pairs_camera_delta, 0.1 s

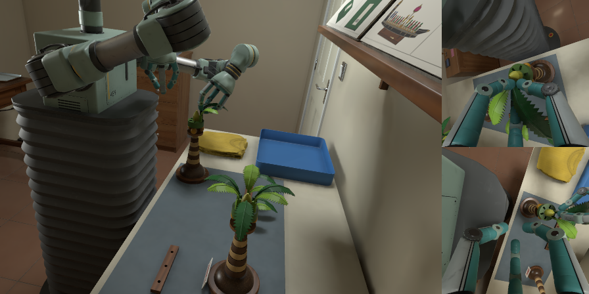R -189 -200 1026, -6 78 62, 93 28 -26, 29, tips 0 -23 146, 20 11 147, -20 11 146. L -62 -135 1112, -63 78 7, -12 -18 98, 3, tips 0 11 145, 8 -4 145, -8 -4 145. Base. Camera 648, 10 -90 -43

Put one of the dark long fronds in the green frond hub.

R: position x=+0 y=+0 z=+0 grip=-1 thumb thumb_x=+0 thumb_y=+0 thumb_z=+0 index index_x=+0 index_y=+0 index_z=+0 middle middle_x=+0 middle_y=+1 middle_z=+0 | L: position x=+1 y=+2 z=+1 rotation rx=+0.3 ry=-0.2 rz=+0.4 grip=-3 thumb thumb_x=+0 thumb_y=-2 thumb_z=+0 index index_x=-2 index_y=+1 index_z=-1 middle middle_x=+3 middle_y=+0 middle_z=-1 | base forward=+0 left=+0 turn_left=+0.0
